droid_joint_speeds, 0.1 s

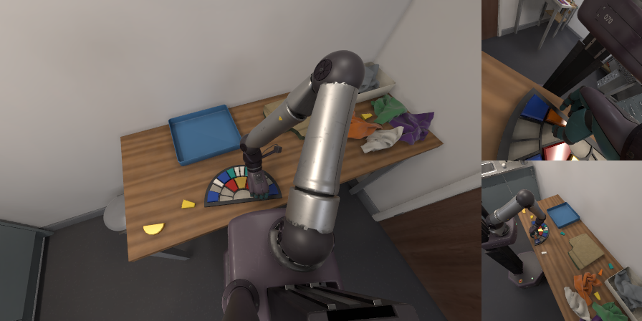R joints 16 57 34 118 148 -58 32, 284 42 33, -2 -3 -100, -98 -20 2, 19, tips 15 24 124, 15 73 126, 6 43 74, -10 40 66, -22 39 59. Torso joints 755. Base. Camera 9 149 803, 49 -4 -87, -7 -100 0

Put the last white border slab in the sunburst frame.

[0.53, -0.19, -0.01, -0.20, -0.02, -0.36, -0.46, 0.62, 0.000, 0.000, 0.000, 0.001, -0.009, 0.003, 0.000, 0.000, 0.000, 0.000, 0.000, 0.000, 0.000, 0.000, 0.000, -0.001, 0.000, 0.000, 0.00]
